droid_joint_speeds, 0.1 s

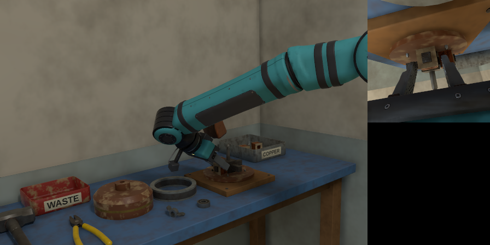R joints -51 15 98 -45 90 121, 601 417 62, 38 -66 -65, 86 50 -1, 46. Base. Camera -499 626 405, 98 -10 -19, -11 -99 -4

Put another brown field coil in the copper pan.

[0.01, 0.01, 0.01, -0.01, 0.00, 0.00, 0.95, 0.000, 0.000, 0.00]
